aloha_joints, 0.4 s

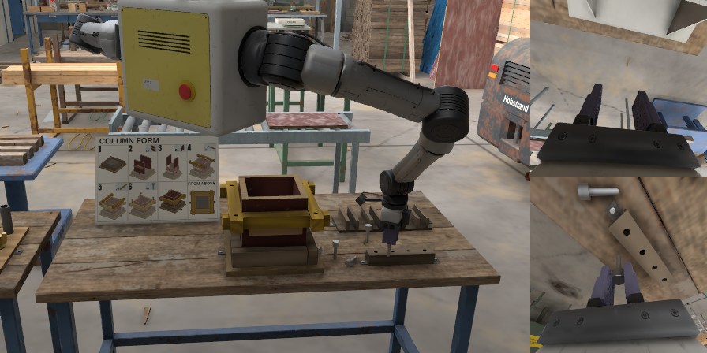R joints 67 49 -121 89 69 -43 -48, 430 -343 103, 1 0 -100, 98 20 1, 18. L joints 86 75 -115 87 90 -61 -126, 449 560 288, 1 0 -100, -67 74 0, 49. Torso joints 541. Camera -930 -883 826, 76 55 -36, 59 -81 2
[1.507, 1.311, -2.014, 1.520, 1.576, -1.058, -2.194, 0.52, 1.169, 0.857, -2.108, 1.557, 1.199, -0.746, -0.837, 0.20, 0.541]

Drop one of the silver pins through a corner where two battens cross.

[1.507, 1.311, -2.014, 1.520, 1.575, -1.058, -2.194, 0.52, 1.257, 0.930, -2.084, 1.891, 1.066, -0.932, -0.597, 0.00, 0.541]
